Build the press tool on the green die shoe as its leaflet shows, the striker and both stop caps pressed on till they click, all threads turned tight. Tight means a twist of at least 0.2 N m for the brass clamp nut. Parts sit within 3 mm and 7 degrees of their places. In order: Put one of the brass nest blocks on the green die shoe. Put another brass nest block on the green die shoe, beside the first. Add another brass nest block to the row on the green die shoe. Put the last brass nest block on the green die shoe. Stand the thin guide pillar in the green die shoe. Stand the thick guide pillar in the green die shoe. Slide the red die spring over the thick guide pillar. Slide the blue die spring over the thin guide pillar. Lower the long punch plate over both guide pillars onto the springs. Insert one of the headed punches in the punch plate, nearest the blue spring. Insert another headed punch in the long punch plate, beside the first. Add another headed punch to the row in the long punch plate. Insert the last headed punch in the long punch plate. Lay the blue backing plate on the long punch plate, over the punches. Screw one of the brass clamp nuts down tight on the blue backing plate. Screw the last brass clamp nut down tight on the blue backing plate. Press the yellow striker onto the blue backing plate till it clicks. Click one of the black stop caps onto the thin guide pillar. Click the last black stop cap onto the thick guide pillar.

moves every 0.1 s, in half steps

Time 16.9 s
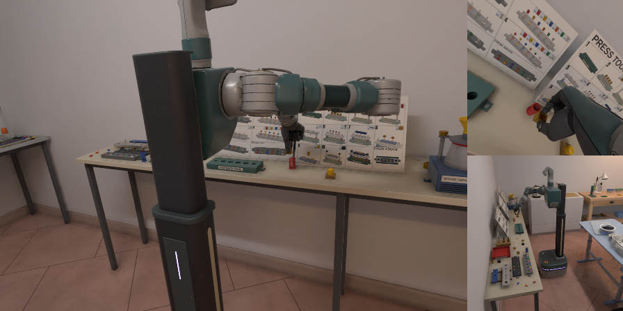C518 R550583527500600500548500587005t515533624i516560626m506545563r490543556l478542551e599528449

R378494555500496500500
R378496555500494500500
R378498555
R379500556500496500500
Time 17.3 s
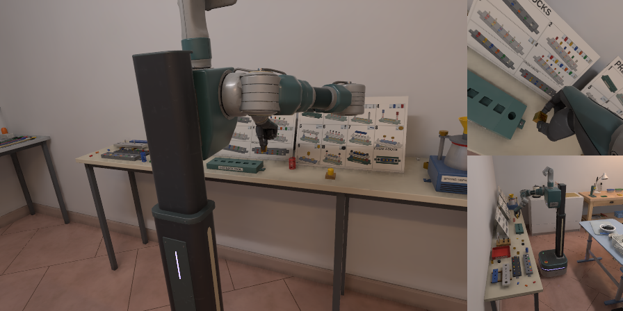C518 R526582538500600499546500589005t515533624i516560626m506545563r490543556l478542551e587532476

R378502555500496500500
R378506555501496502500
R379510553503496500500
R388516549502496499500
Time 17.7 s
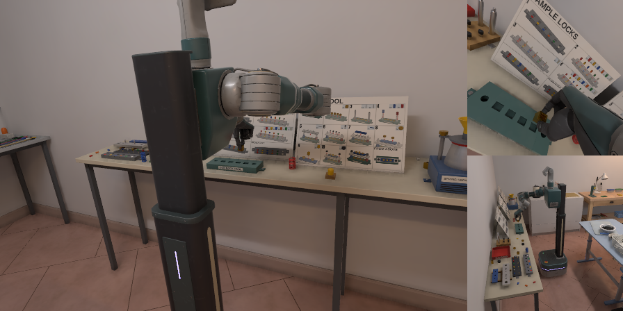C518 R501584550500600500543500590005t515533624i516560626m506545563r490543556l478542551e568534496

R400520545
R419528536501498502500
R441534526
R467536513
